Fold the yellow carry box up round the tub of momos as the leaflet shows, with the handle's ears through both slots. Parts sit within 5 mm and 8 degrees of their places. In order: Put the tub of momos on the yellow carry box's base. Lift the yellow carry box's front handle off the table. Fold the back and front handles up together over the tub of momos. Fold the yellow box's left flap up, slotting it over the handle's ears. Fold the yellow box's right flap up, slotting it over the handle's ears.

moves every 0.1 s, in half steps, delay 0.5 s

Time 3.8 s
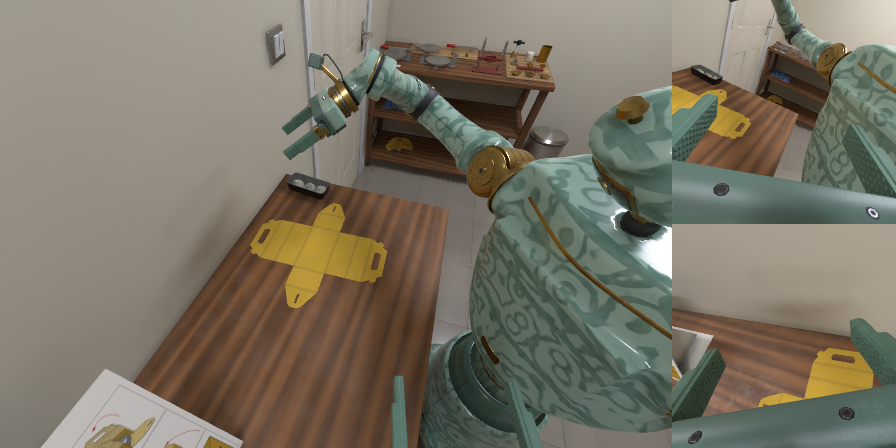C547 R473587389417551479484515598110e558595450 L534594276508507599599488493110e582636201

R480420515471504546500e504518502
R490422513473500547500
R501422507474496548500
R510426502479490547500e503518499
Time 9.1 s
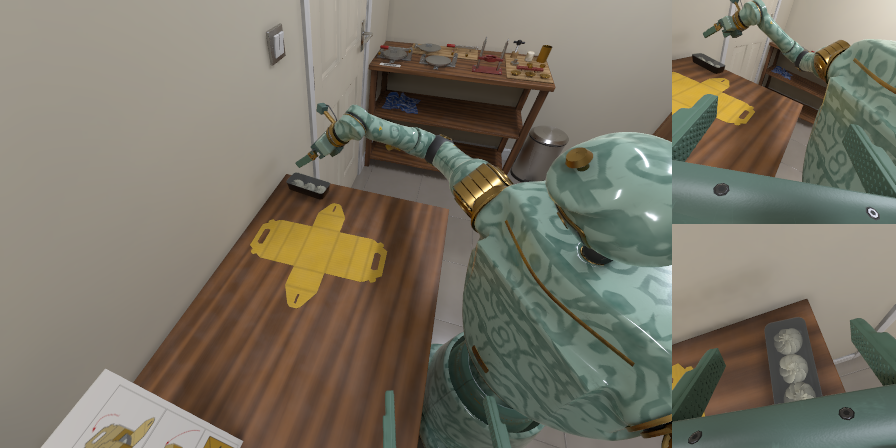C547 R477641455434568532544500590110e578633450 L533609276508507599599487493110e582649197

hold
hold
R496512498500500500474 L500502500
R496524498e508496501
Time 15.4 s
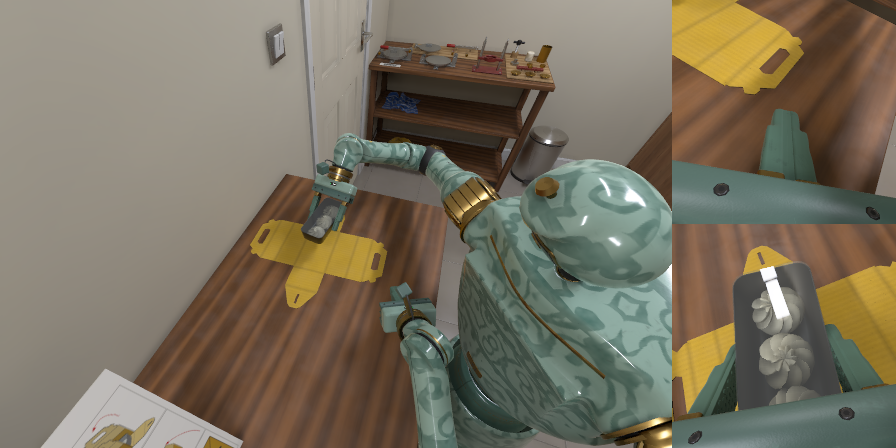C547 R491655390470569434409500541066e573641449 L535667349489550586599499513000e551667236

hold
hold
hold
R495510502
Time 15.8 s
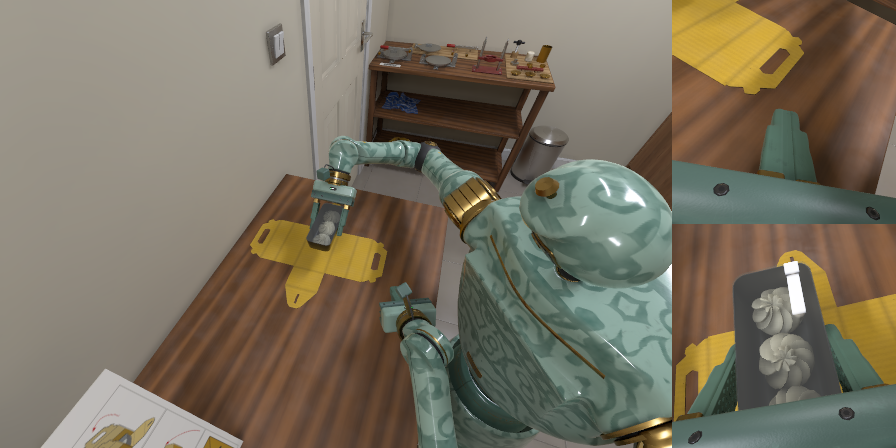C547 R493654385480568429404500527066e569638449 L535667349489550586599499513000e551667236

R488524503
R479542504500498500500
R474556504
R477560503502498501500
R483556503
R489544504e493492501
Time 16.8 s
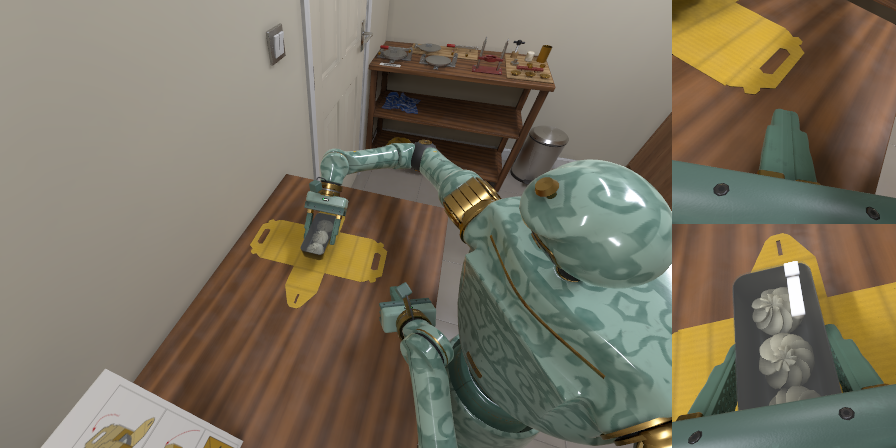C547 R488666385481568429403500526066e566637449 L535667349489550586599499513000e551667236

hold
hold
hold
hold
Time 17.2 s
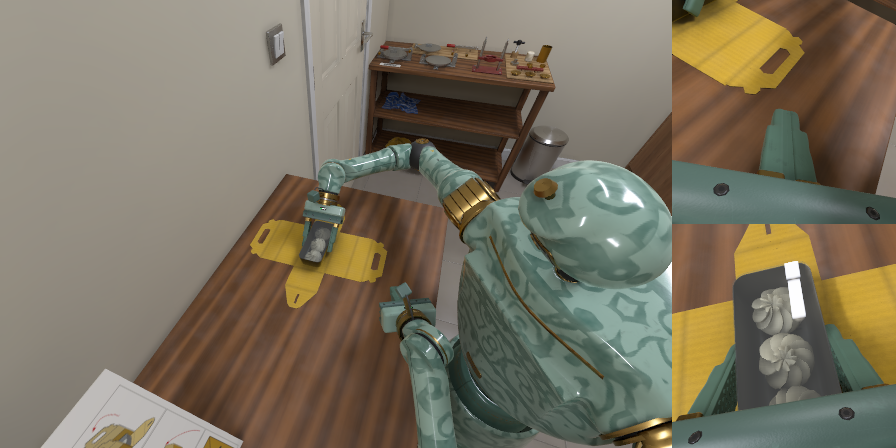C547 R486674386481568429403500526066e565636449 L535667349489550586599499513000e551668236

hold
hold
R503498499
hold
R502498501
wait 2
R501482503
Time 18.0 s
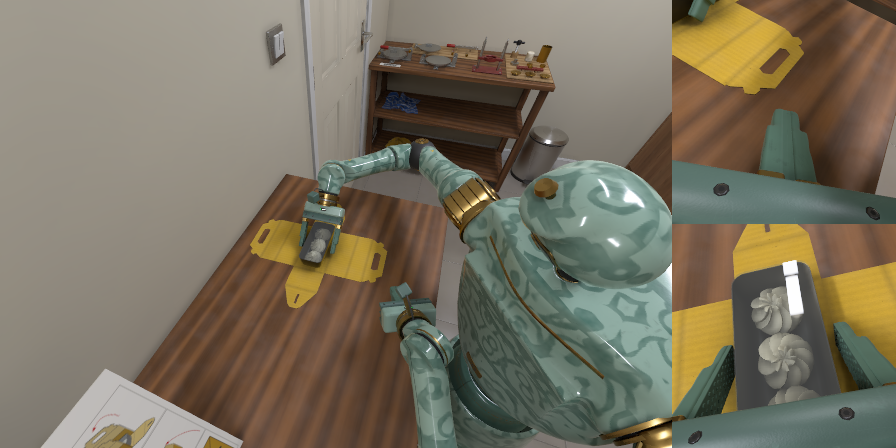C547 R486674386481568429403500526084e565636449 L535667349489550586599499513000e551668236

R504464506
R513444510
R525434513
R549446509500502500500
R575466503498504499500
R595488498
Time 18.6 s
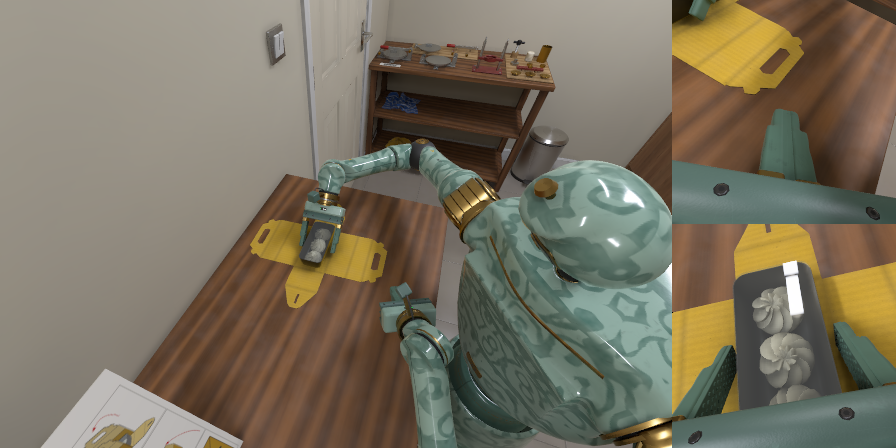C547 R486673386481568429403500526084e565636449 L535667349489550586599499513000e551668236

R605502494498502499460
R609514492498500499460
R608522489496500498460
R606522488496498500480
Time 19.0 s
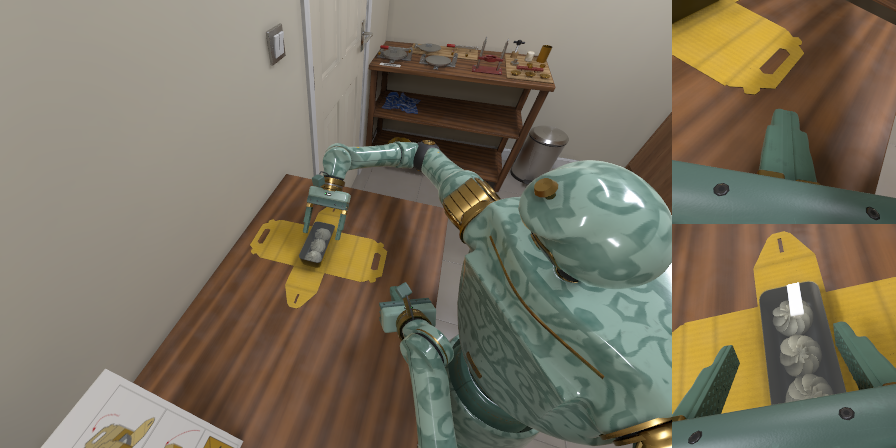C547 R492661388480568430404499527084e570639449 L535667349489550586599499513000e551668236

R602520488496496500500
R581514490496496500500
R556508492
R528504495
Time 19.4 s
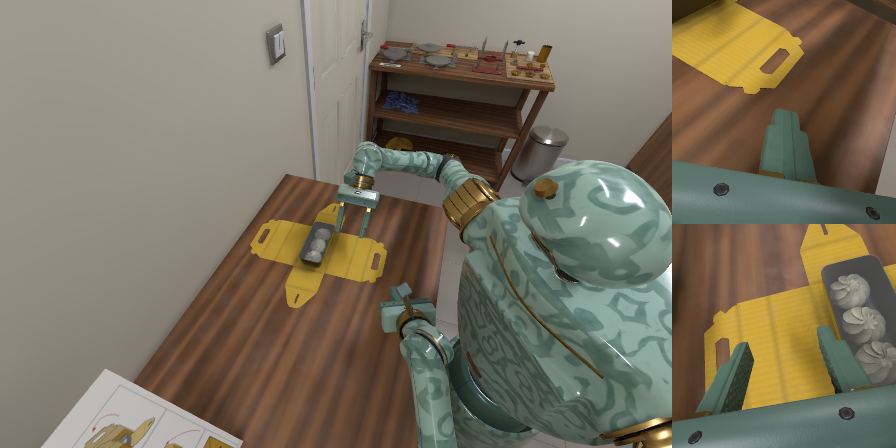C547 R512661388478567429404499529044e590649445 L535667349489550586599499513000e551668236

hold
R503500499
R500500500500498500500
hold
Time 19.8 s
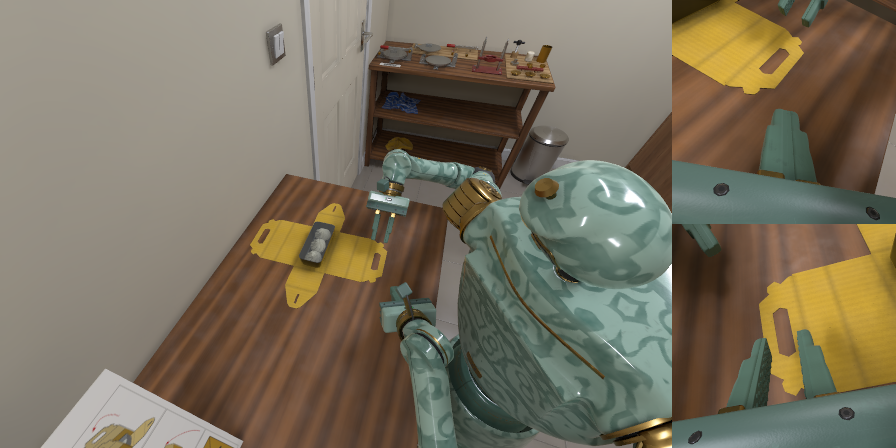C547 R532665386478565427404500528024e612652435 L535667349489550586599499513000e551668236

hold
L502500501
R503500499e504494500 L502502501e508500501
R502502501e504488500 Le515494500
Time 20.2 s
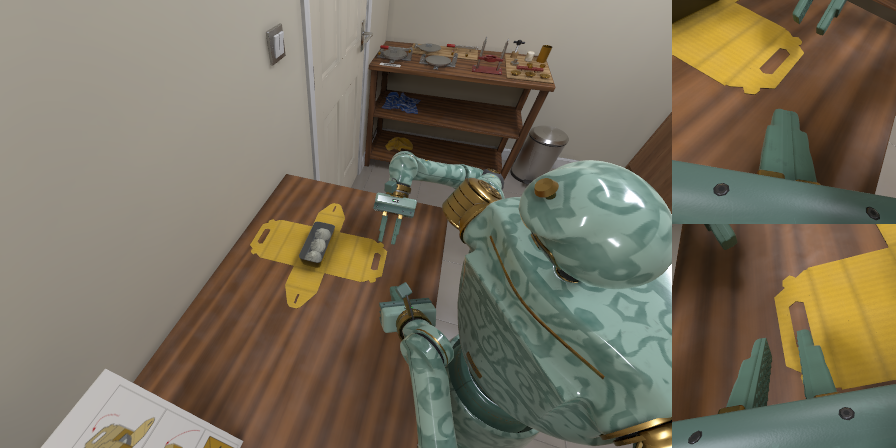C547 R536666385479565427404500527024e616652433 L535667349489550586599499513000e551668236

R502502501e505482502 Le521484496
Re505478502 Le524478495
Re505474502 Le528474495
Re505474502 Le528474495
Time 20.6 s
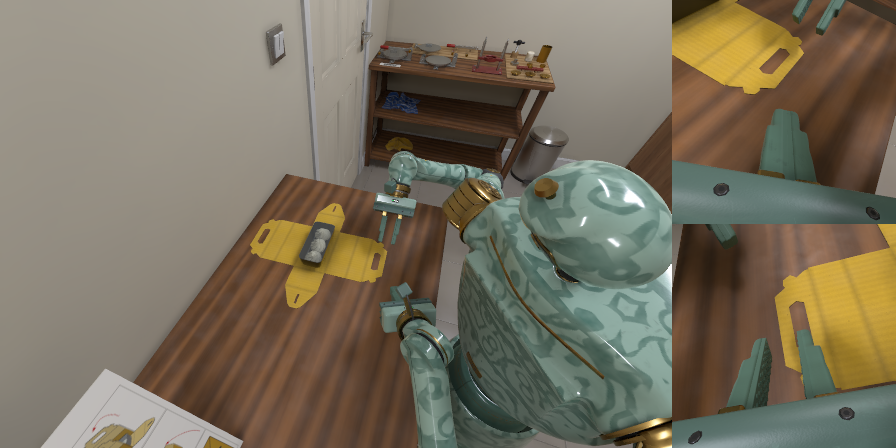C547 R536666385480565427404500527024e616652433 L535667349489550586599499513000e551668236

Re505474502 Le526472496
Re505478502 L500500500e522476499
R503498499e504482502 L500498500e518480499
R503496499e502488501 L501498498e512488499
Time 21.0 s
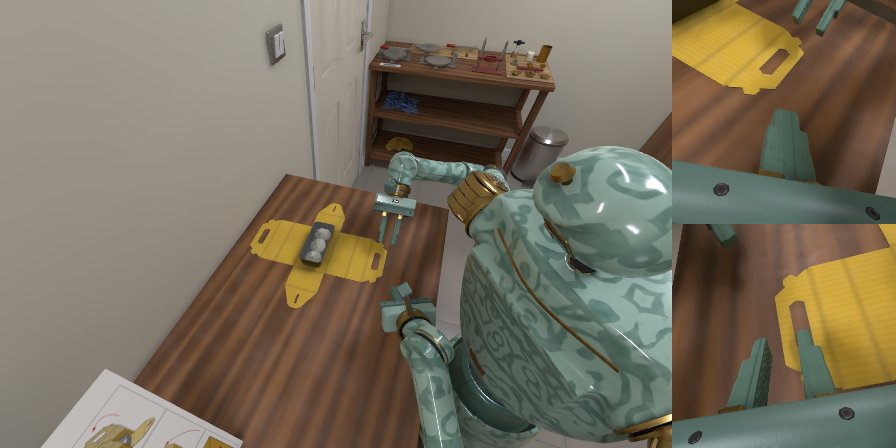C547 R536666385480564426404500527024e617649434 L535667349489550586599500513000e555665235

R500498500
L500498500
hold
hold
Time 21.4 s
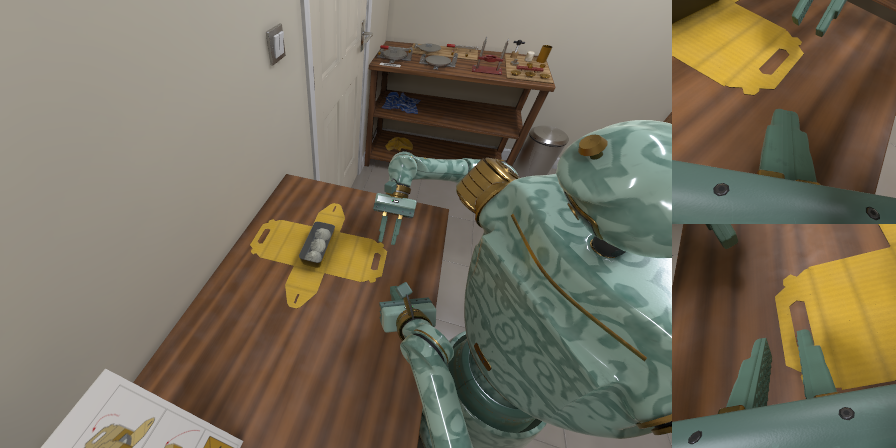C547 R536666385480564426404500527024e618643434 L535667349489550586599499513000e560659235

hold
R498506490
R495514478
R489526465500498500500
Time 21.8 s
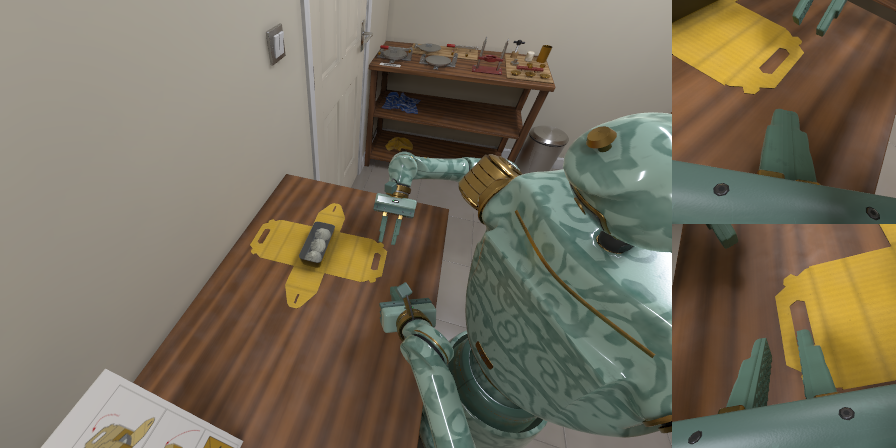C547 R536666385479565426404500527024e618642434 L535667349489550586599499513000e562658235

R487534459
R490534467
R495528478
R499518488
R500510496
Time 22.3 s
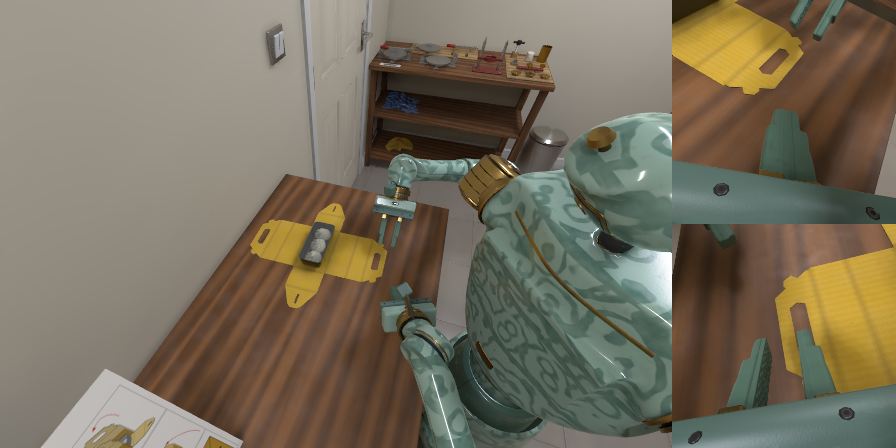C547 R535667383480565426404500527024e618643434 L535667349489550586599499513000e562658235

R501504498
R501504498500500500489
hold
hold
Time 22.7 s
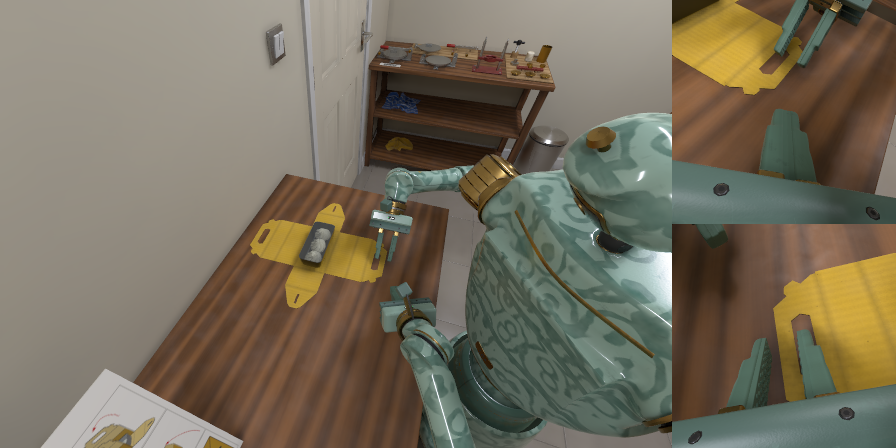C547 R533674376480565426403500526024e614647434 L535667349489550586599499513000e562658235

hold
L500500500
hold
hold
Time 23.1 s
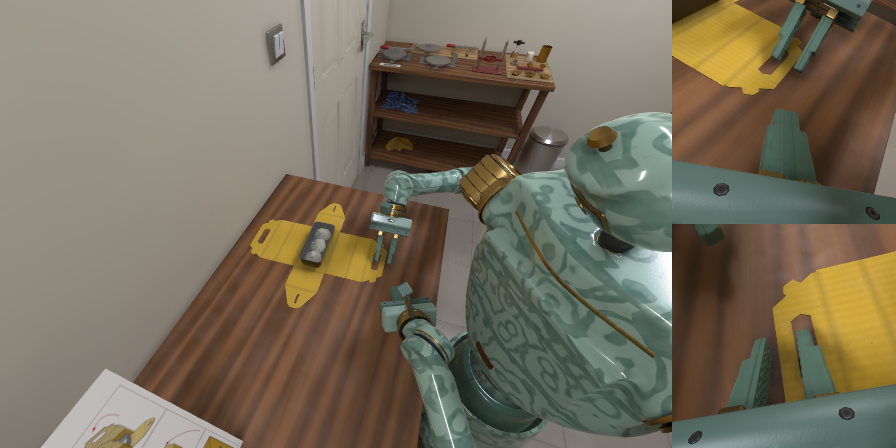C547 R533675376480564426403501526017e614647433 L535667349489550586599500513000e562658235

R500496500500500496500 L500502500
R503488497496500489500 L502504501
R511476496493500482500 L504506502500502500500
R520466494493500473500 L505508502
R527460493492500468500 L505512502499502502500
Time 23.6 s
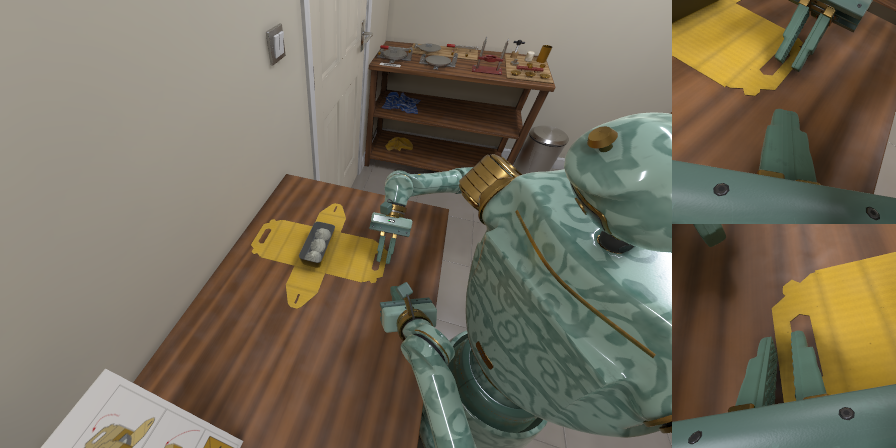C547 R533675375480564426403500526015e614647433 L535667349489550586599500513000e562658235

R530460492490500467500 L505512504
R527460493490500469500 L505510509
R522462495492500470500 L504508515500502500500
R512468497492500474500 L501506527
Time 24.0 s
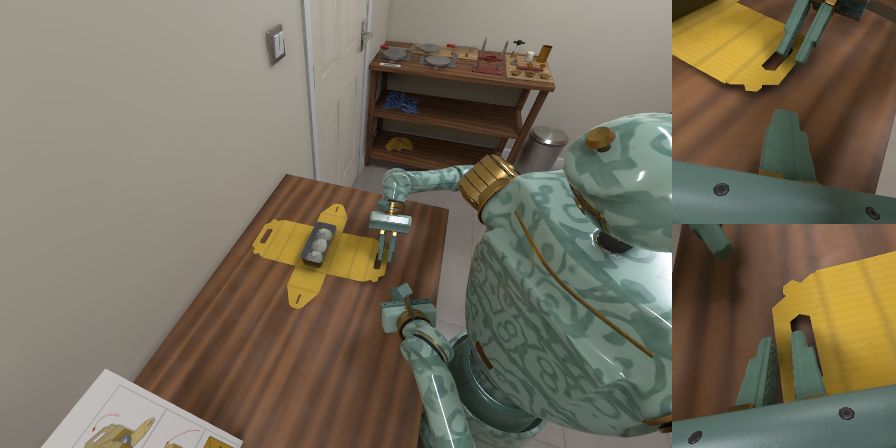C547 R535672375487563424404511526015e612646435 L536668349490550586599499512000e562658235

R505478498494500480500 L498502539
R501488498 L497500547
L496498544
L497496531
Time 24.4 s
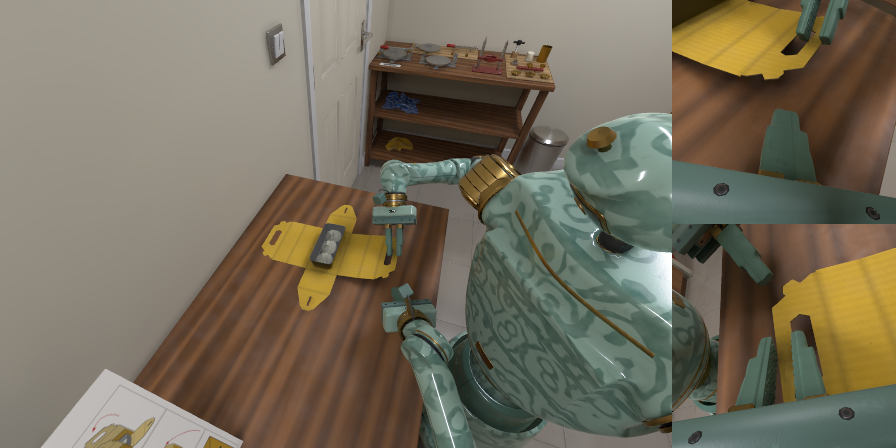C547 R540664373501560420409534525015e608644438 L536670351490550586599500511000e563659236

R502500501500500500511 L498496519
L499496508
hold
hold
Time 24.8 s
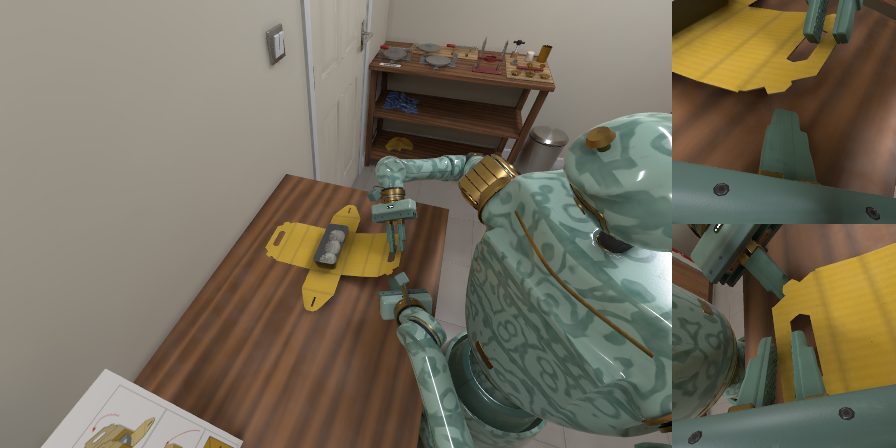C547 R541660373508557418414546523015e605642440 L536671359491550586599500510000e561660242

hold
hold
R496492505
R489486510499500502500
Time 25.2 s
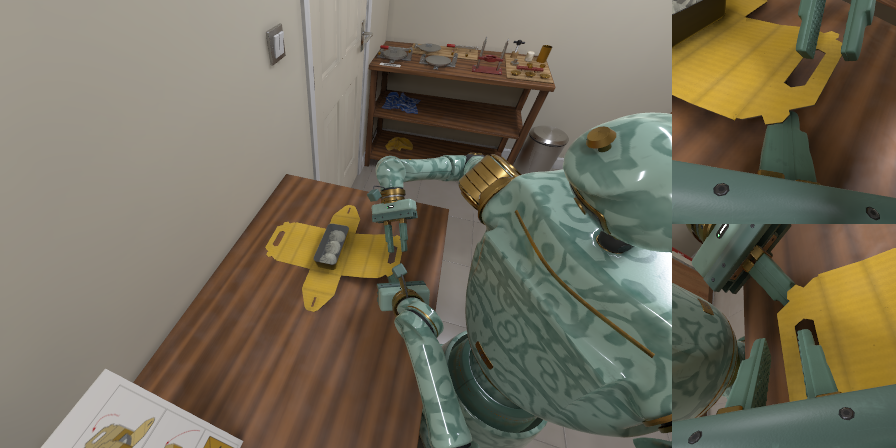C547 R541660373508557418414546523026e605642440 L535670362491550586599500510000e559660247

R467486520499502506500
R442488527501504512500
R417490533503504519500
R405494536504504521500
R398496542505504524500e438496512
R397496544506504527500
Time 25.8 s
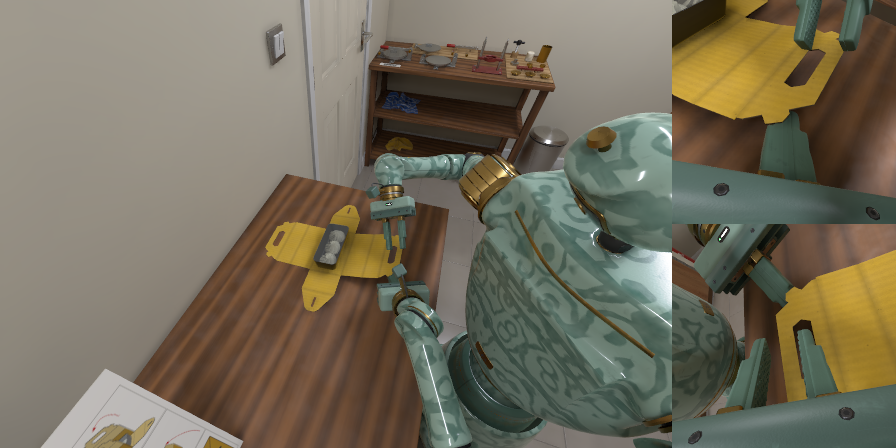C547 R540658375508557418414545523026e604642441 L535670362491550586599500510000e559660247

R398498547506504525500
R400502547507502523500
R401508546509502519500
R400512543508500517500
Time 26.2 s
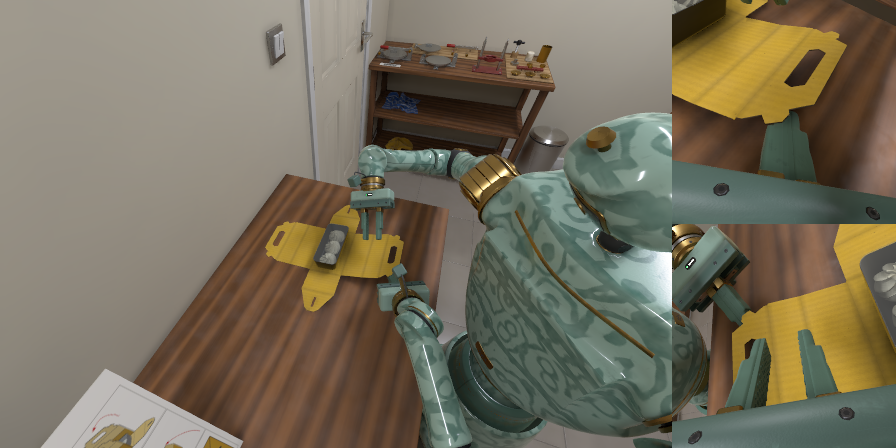C547 R522656382498559419409533526026e593641444 L535670362491550586599500510000e559660247

R401516539507500514500
R400518537506500511500
R411518533505500509500
R420516532505500509500
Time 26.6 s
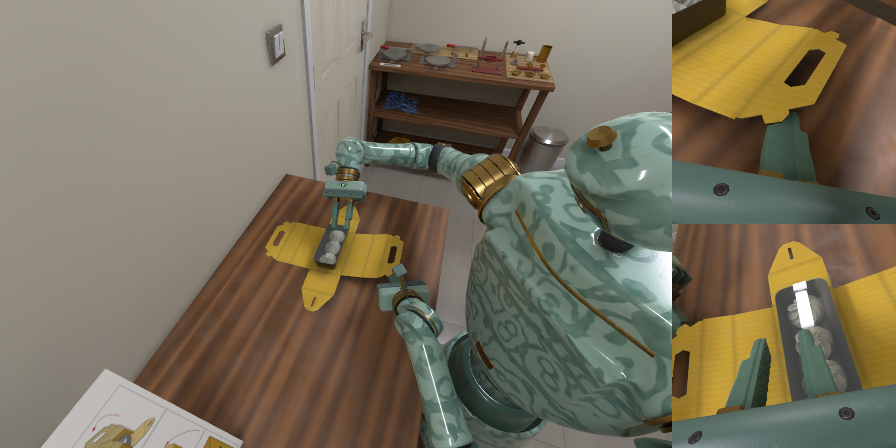C547 R500656391487561422406517528026e580638446 L535670362491550586599500510000e560659247

R423518531506500507500e430512471
R417520529504500506500e420534453
R418520522505498504500
R434514515505498504500
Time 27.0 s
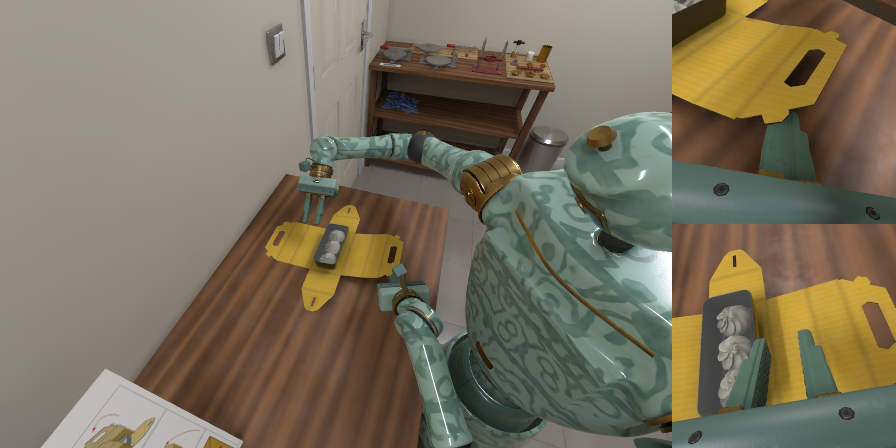C547 R480659399482562424404507528026e564629448 L535670362491550586599500511000e560659247

R459510508
R481506504
hold
hold
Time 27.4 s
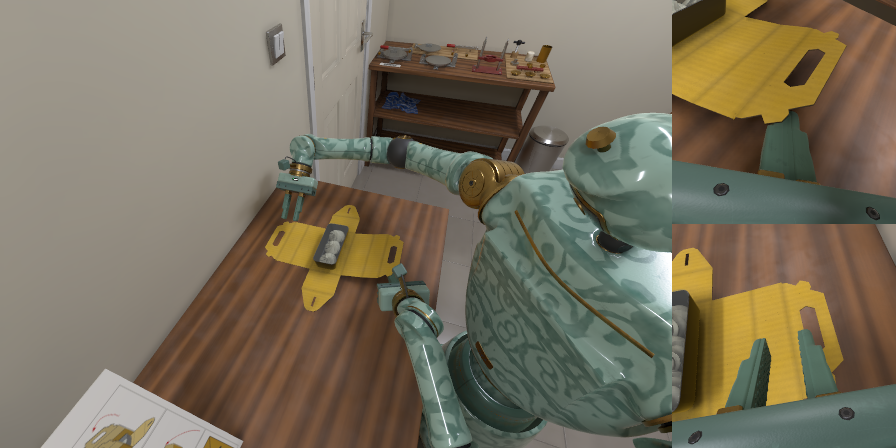C547 R463663406480563425404502528026e549629442 L535670362491550586599500510000e559660247

R496508489
R491516481
R487528470
R486536467500502500500
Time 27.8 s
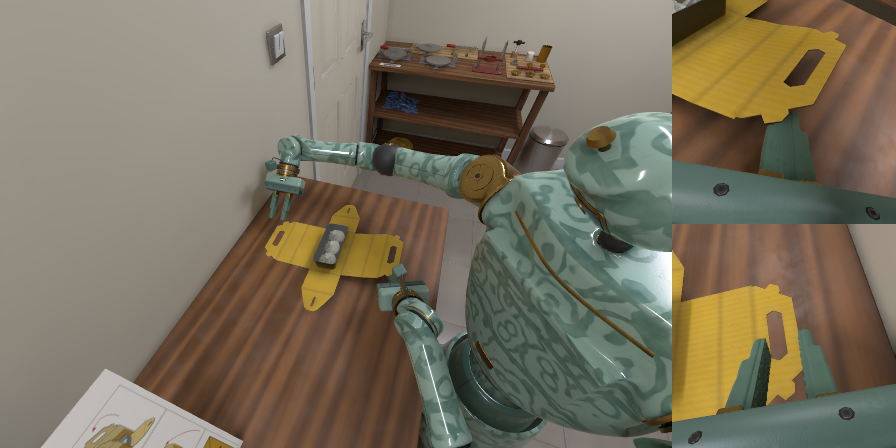C547 R455665408479564426404501528026e538630435 L535670362491550586599500510000e560659247

R489534471
R494528480
R499518488
R500510496
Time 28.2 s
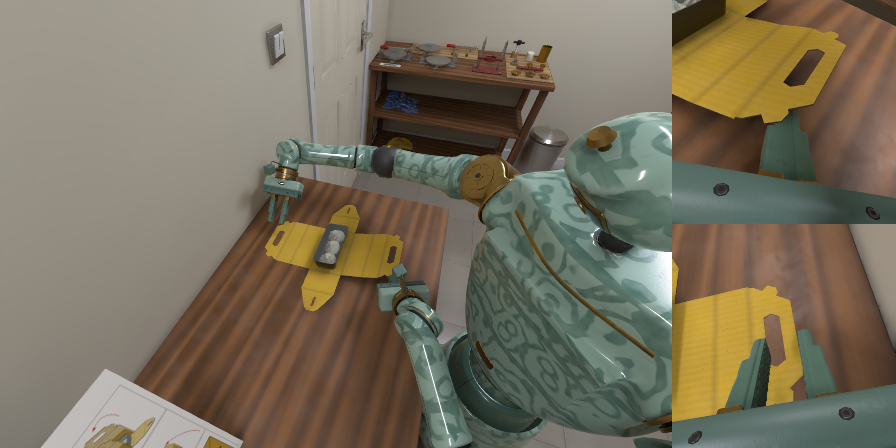C547 R454667406479564426404500528026e537631433 L535670362491550586599500510000e560659247

hold
hold
R501502498502500501488
hold
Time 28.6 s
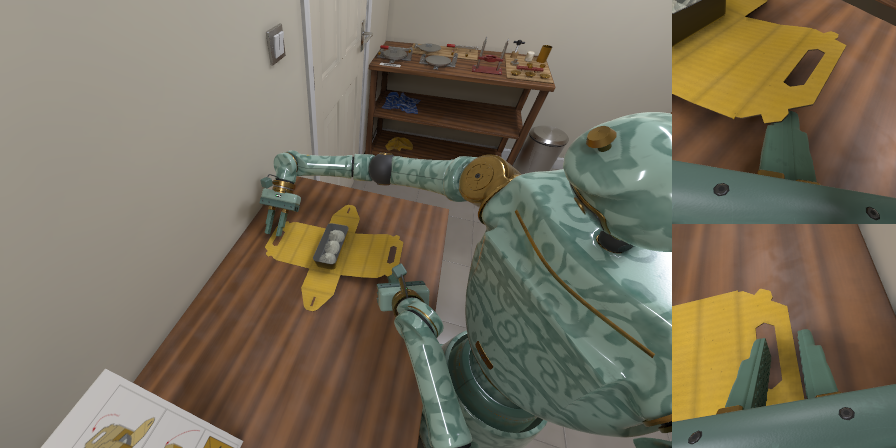C547 R452674400479564426404501528026e535635430 L535670362491550586599500510000e559659247

hold
R500502500500500500497 L500500500
hold
hold
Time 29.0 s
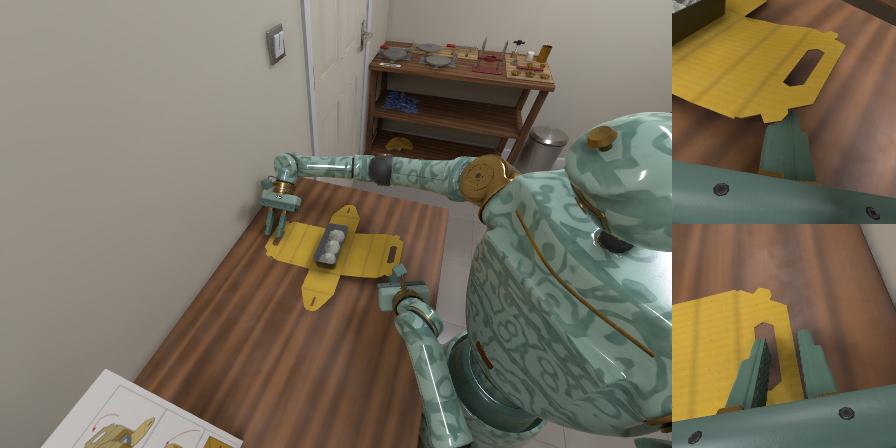C547 R452675400478564426404500529026e535636430 L535670362491550586599500510000e560659247

R500500500501500503496 L499498502
R500496500502500505508 L497498501500502500500
R502488501502500510500 L495498502500504500500
R503482499504500515500 L495496502
R504478500504500515500 L497496503500502500500
R504478500504500515500
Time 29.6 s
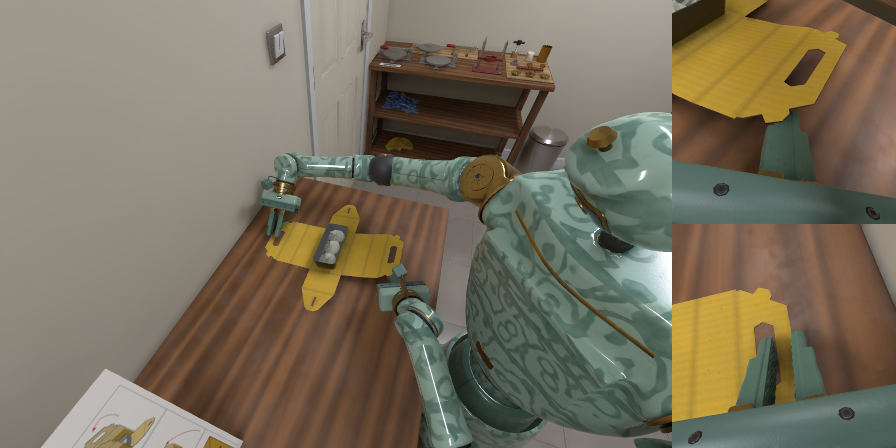C547 R452675400478564426404500528015e535636430 L535670362491550586599500510000e560660247

R504478500503500517500
R505478498505500518500
R505476498505500518500
R507476499505498518500
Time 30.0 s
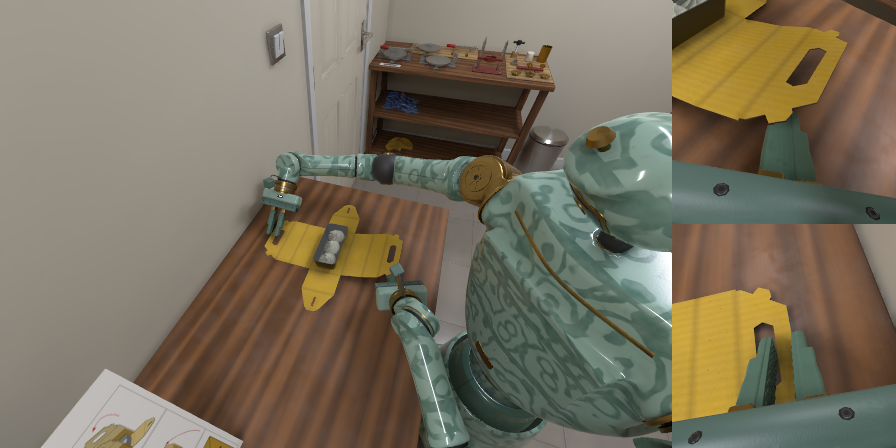C547 R452673400474564428404493529015e538636432 L534670363493550586600500509000e558659248

R507478499503498517500
R507478499503500517500e526504511
R510478498503500517500
R510478498505500518500 L500498500
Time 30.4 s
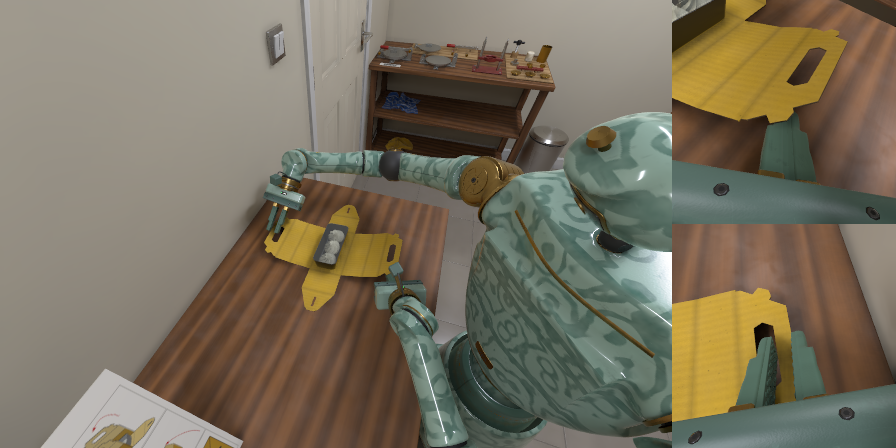C547 R452669400466563430406480528015e544636436 L534670363493550586600500508000e558658248

R510476498505500518500 L500496500
R512476497505500518500 L499494502
R512476497505500518500 L499494502
R512478497505500518500
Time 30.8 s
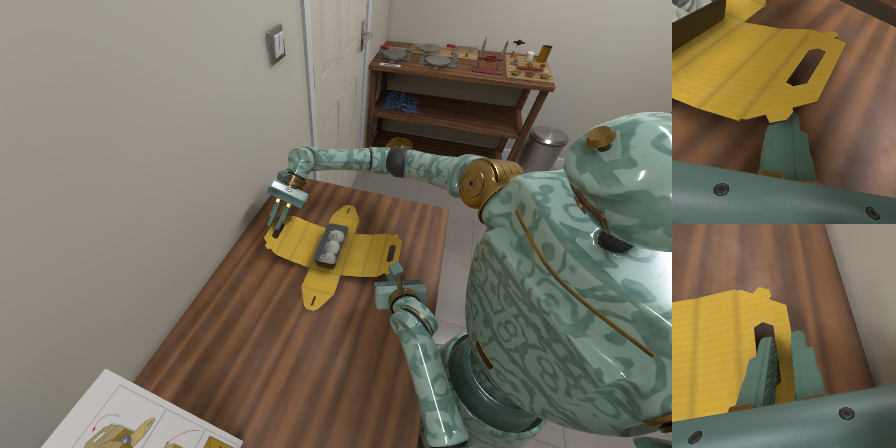C547 R454664400458561432409467527015e549636439 L534670363493550586600500508000e558658248

R514478498506500520500 L498494499
R517476497505498522500 L498494499
R518476495505498522500 L497492501
R518476493507500523500 L497494501
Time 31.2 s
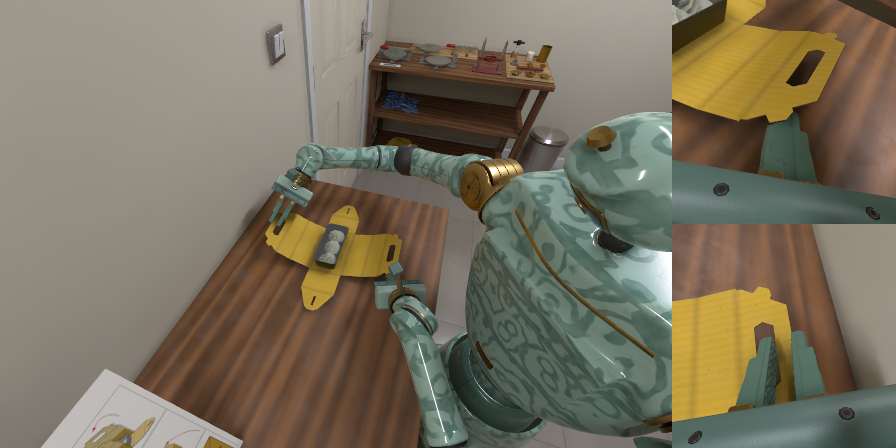C547 R456660399450557435415455526015e555636442 L534669363493550586600500508000e558658248

R521476492508500526500 L497494501
R524474491507500527500 L499494502
R527474493507500527500 L497492501
R527474493507500527500 L497492501
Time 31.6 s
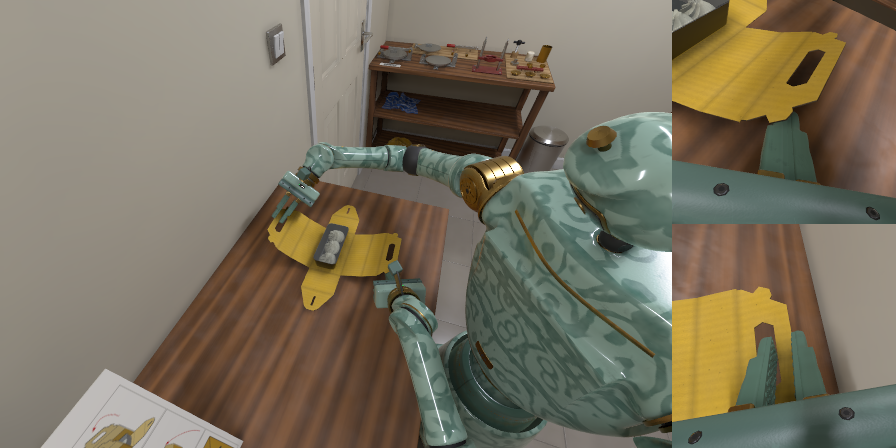C547 R458655398442552437422442523015e561637443 L534669363493550586600500508000e557657248

R527478493508500526500 L497492501
R523482493507500523500 L497494501
hold
R500500500498498499500 L501500498
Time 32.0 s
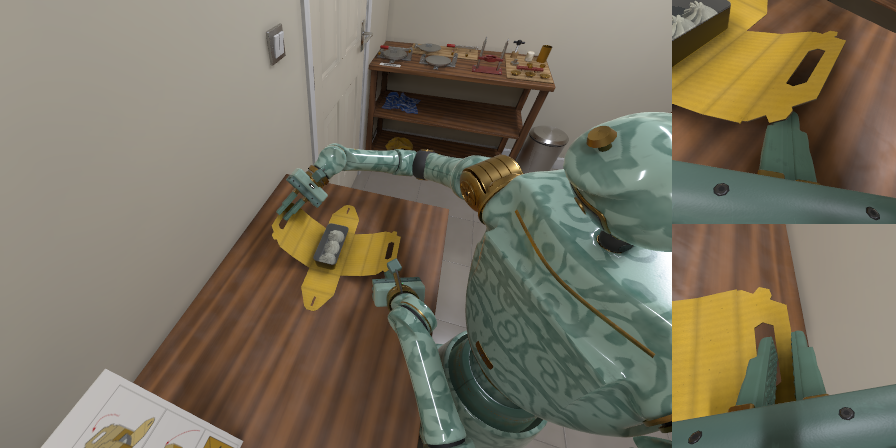C547 R463650397433544440434427519015e569642443 L533667364493550586600500508000e557657249

R486510502494498484500e476490505 L505504498
R475518506492500474500 L505508498
R470524508492500470500 L505508498
R472526509492500470500 L505508498
